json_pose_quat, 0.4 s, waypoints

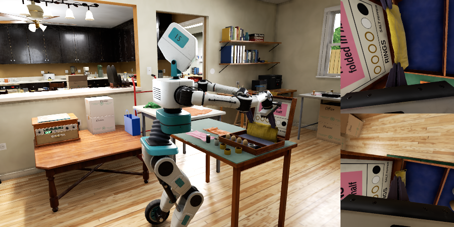R 721 -196 134, 46 11 -88, -86 -19 -47, 2. L 679 -11 134, 46 10 -88, -86 -19 -48, 2. Base. Camera -464 -1428 578, 31 92 -21, 94 -33 -2
{"right": {"position": [0.721, -0.196, 0.134], "rotation": [0.192, -0.755, 0.608, -0.151], "gripper": 0.002}, "left": {"position": [0.679, -0.011, 0.134], "rotation": [0.190, -0.756, 0.607, -0.155], "gripper": 0.002}, "base": [0.000, 0.000, 0.000]}

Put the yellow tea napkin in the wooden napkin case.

{"right": {"position": [0.649, -0.212, 0.078], "rotation": [0.178, -0.761, 0.608, -0.141], "gripper": 0.003}, "left": {"position": [0.607, -0.027, 0.079], "rotation": [0.179, -0.759, 0.610, -0.143], "gripper": 0.003}}
